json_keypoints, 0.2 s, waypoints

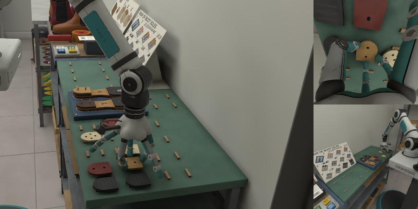R 531 -317 25, 0 0 -100, 61 79 0, 53, tips 0 -33 147, 112 -36 129, 21 28 147, -20 28 147, -111 -36 130. Base. Camera 393 -1233 641, 19 89 -42, 98 -18 8
{"arm": {"points": [531.8, -317.4, 145.0, 508.9, -346.0, 25.1, 553.4, -288.7, 24.9], "thumb": [0.0, -33.3, 147.1], "index": [112.2, -36.1, 129.3], "middle": [20.5, 28.1, 147.2], "ring": [-20.5, 28.0, 147.5], "little": [-111.4, -36.4, 129.9]}, "base": [0.0, 0.0, 0.000]}

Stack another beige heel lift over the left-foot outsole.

{"arm": {"points": [531.7, -317.4, 144.8, 515.0, -338.1, 24.8, 547.2, -296.5, 24.7], "thumb": [0.0, -23.0, 146.2], "index": [111.7, -36.2, 129.3], "middle": [12.2, 17.1, 145.4], "ring": [-12.0, 16.7, 145.4], "little": [-111.7, -36.6, 129.2]}, "base": [0.0, -0.1, 0.000]}
